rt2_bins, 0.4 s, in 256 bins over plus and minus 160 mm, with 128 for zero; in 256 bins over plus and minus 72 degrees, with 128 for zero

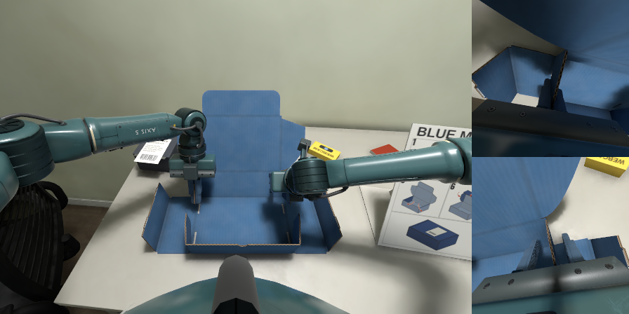R 490 -136 55, 56 1 -83, 1 -100 0, 46. L 454 108 47, -38 0 -93, 0 -100 0, 2. Base. Head 0 44. Camera 111 0 533, 72 0 -70, 0 -100 0

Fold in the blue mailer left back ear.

0 122 128 136 128 128 128 145 128 128 128 128 128 128 255 128 128 128 128 128
